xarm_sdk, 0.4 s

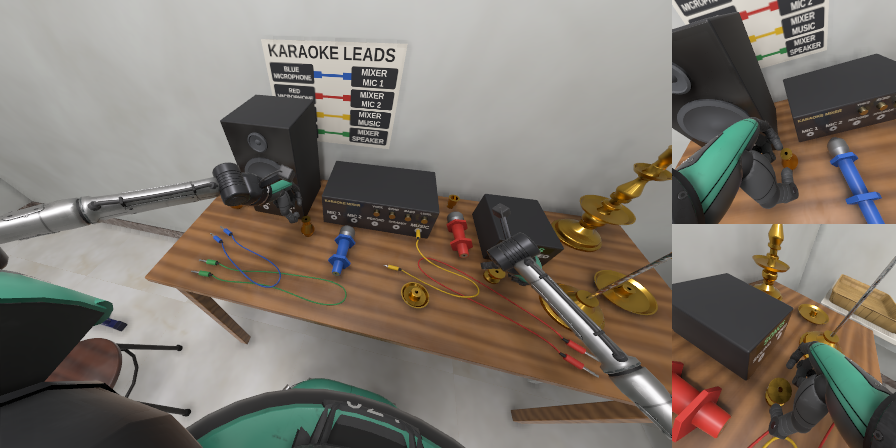R 521 -332 55, 33 6 -94, 19 -98 0, 38, tips 15 11 113, 15 83 114, 6 44 74, -10 40 66, -21 40 59. L 500 228 159, 8 -37 -92, -98 -19 0, 17, tips 17 -25 106, 17 -69 108, 6 -43 74, -10 -40 66, -21 -39 59. Base. Head 14 45. Camera 102 20 594, 65 17 -74, 24 -97 -1
right.set_servo_cartesian([520.6, -331.7, 54.8, 180.0, -19.6, 10.9])
right.set_gripper_position(336)
right.move_thumb(15.2, 10.5, 113.3)
right.move_index(15.2, 83.1, 114.1)
right.move_middle(6.3, 43.7, 74.3)
right.move_ring(-10.2, 40.3, 66.1)
right.move_little(-21.2, 39.5, 59.4)
left.set_servo_cartesian([500.2, 227.9, 158.7, -179.7, -22.4, -79.3])
left.set_gripper_position(147)
left.move_thumb(16.9, -24.7, 106.3)
left.move_index(16.9, -69.3, 107.8)
left.move_middle(6.2, -43.2, 74.5)
left.move_ring(-9.5, -40.5, 65.9)
left.move_little(-21.5, -39.2, 59.4)
base.move(0.0, 0.0, 0.0)
head.move(14.0, 45.0)

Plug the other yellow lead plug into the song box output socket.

right.set_servo_cartesian([513.3, -306.5, 58.6, 180.3, -20.3, 15.7])
right.set_gripper_position(191)
right.move_thumb(16.3, 22.4, 106.0)
right.move_index(16.4, 71.1, 107.2)
right.move_middle(6.3, 44.0, 74.0)
right.move_ring(-10.3, 40.6, 65.6)
right.move_little(-20.8, 39.6, 59.5)
left.set_servo_cartesian([474.2, 227.8, 140.6, -179.9, -23.8, -84.8])
left.set_gripper_position(146)
left.move_thumb(16.8, -24.8, 106.0)
left.move_index(17.0, -69.5, 107.5)
left.move_middle(6.3, -43.3, 74.6)
left.move_ring(-9.5, -40.5, 66.0)
left.move_little(-21.3, -39.4, 59.2)
